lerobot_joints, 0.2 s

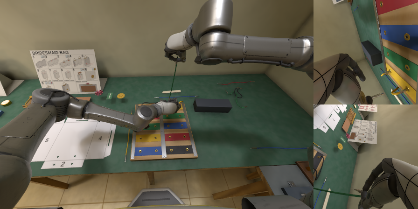R joints 79 62 -62 131 55 -70 18, 625 -113 359, 50 -25 -83, 44 90 0, 0, tips 18 44 123, 20 59 124, 7 49 67, -11 47 60. L joints 65 35 -98 108 -29 -43 30, 594 -99 122, 91 -17 -37, 18 98 0, 23, tips 15 -24 122, 17 -78 123, 7 -47 80, -11 -43 71. Torso joints 732. Base. Head -2 49. Camera 135 -4 628, 66 -3 -75, -4 -100 0
{"right_j1.pos": 79.3, "right_j2.pos": 61.9, "right_j3.pos": -62.3, "right_j4.pos": 131.1, "right_j5.pos": 55.3, "right_j6.pos": -69.8, "right_j7.pos": 17.7, "right_grip.pos": 0, "right_thumb_x.pos": 18.5, "right_thumb_y.pos": 43.5, "right_thumb_z.pos": 122.6, "right_index_x.pos": 20.1, "right_index_y.pos": 59.1, "right_index_z.pos": 123.7, "right_middle_x.pos": 7.4, "right_middle_y.pos": 48.7, "right_middle_z.pos": 67.4, "right_ring_x.pos": -10.7, "right_ring_y.pos": 46.6, "right_ring_z.pos": 59.9, "left_j1.pos": 65.1, "left_j2.pos": 34.6, "left_j3.pos": -98.3, "left_j4.pos": 108.4, "left_j5.pos": -29.0, "left_j6.pos": -42.9, "left_j7.pos": 29.9, "left_grip.pos": 22, "left_thumb_x.pos": 15.3, "left_thumb_y.pos": -23.7, "left_thumb_z.pos": 122.2, "left_index_x.pos": 17.2, "left_index_y.pos": -77.8, "left_index_z.pos": 123.3, "left_middle_x.pos": 6.9, "left_middle_y.pos": -47.0, "left_middle_z.pos": 79.9, "left_ring_x.pos": -11.1, "left_ring_y.pos": -43.3, "left_ring_z.pos": 70.9, "t1.pos": 732.4, "forward.pos": 0.0, "left.pos": 0.0, "turn_left.pos": 0.0, "pan.pos": -2.3, "tilt.pos": 48.6}

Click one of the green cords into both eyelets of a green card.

{"right_j1.pos": 79.5, "right_j2.pos": 61.6, "right_j3.pos": -62.4, "right_j4.pos": 130.9, "right_j5.pos": 55.3, "right_j6.pos": -69.7, "right_j7.pos": 17.3, "right_grip.pos": 0, "right_thumb_x.pos": 19.4, "right_thumb_y.pos": 53.0, "right_thumb_z.pos": 118.3, "right_index_x.pos": 21.3, "right_index_y.pos": 50.1, "right_index_z.pos": 119.1, "right_middle_x.pos": 7.4, "right_middle_y.pos": 48.7, "right_middle_z.pos": 67.3, "right_ring_x.pos": -10.7, "right_ring_y.pos": 46.6, "right_ring_z.pos": 59.8, "left_j1.pos": 65.1, "left_j2.pos": 34.6, "left_j3.pos": -98.3, "left_j4.pos": 108.4, "left_j5.pos": -28.9, "left_j6.pos": -42.8, "left_j7.pos": 29.9, "left_grip.pos": 22, "left_thumb_x.pos": 15.6, "left_thumb_y.pos": -23.5, "left_thumb_z.pos": 122.2, "left_index_x.pos": 17.2, "left_index_y.pos": -77.9, "left_index_z.pos": 123.3, "left_middle_x.pos": 6.9, "left_middle_y.pos": -47.1, "left_middle_z.pos": 79.8, "left_ring_x.pos": -11.1, "left_ring_y.pos": -43.3, "left_ring_z.pos": 71.0, "t1.pos": 732.4, "forward.pos": 0.0, "left.pos": 0.0, "turn_left.pos": 0.0, "pan.pos": -2.3, "tilt.pos": 48.6}
